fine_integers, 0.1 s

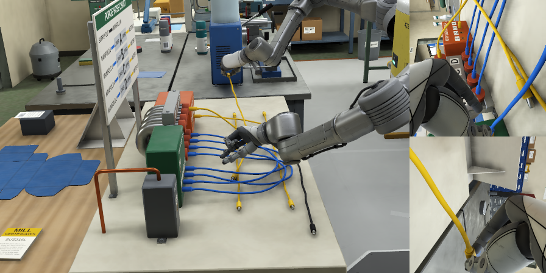R 682 -544 145, 10 -78 -62, 99 10 4, 1, tips 16 37 135, 17 61 135, 7 49 67, -11 47 60. L 707 202 80, 81 11 -57, -17 98 -4, 10, tips 16 -32 134, 16 -71 136, 7 -47 80, -11 -44 72. Base. Camera 703 1627 724, 4 -93 -37, -100 -2 -5
68196,-54441,14525,15905,17199,-7291,129,1632,3738,13482,1725,6101,13546,720,4873,6684,-1085,4681,5973,70708,20182,8035,-2075,21717,487,1042,1556,-3237,13416,1643,-7077,13614,706,-4722,7977,-1097,-4366,7150,0,0,0

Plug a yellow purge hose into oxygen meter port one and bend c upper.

67821,-55010,14406,16033,17070,-7367,0,1153,5448,12941,2018,4614,12956,720,4873,6784,-1086,4682,5941,70718,20194,8025,-2080,21715,479,1076,1531,-3182,13417,1627,-7056,13611,702,-4731,7935,-1099,-4366,7160,-3,1,-1
